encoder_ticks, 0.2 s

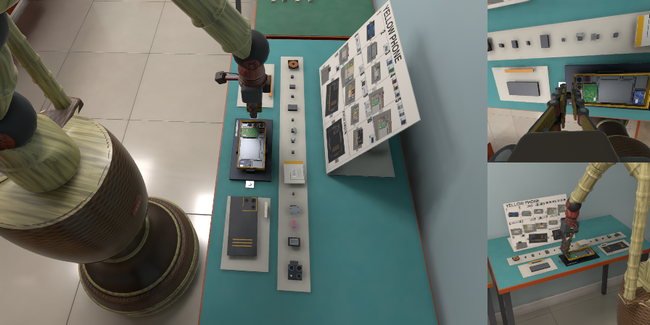R joints -29 21 23 101 19 31 5, 497 314 73, -1 19 -98, 13 -97 -19, 9. Torso joints 178. Base. Camera 612 -294 835, -13 49 -86, 98 19 -3
1717,2290,2313,3202,2270,2395,2106,9,178,0,0,2048

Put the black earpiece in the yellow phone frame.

1734,2268,2334,3232,2305,2379,2055,6,178,0,0,2048
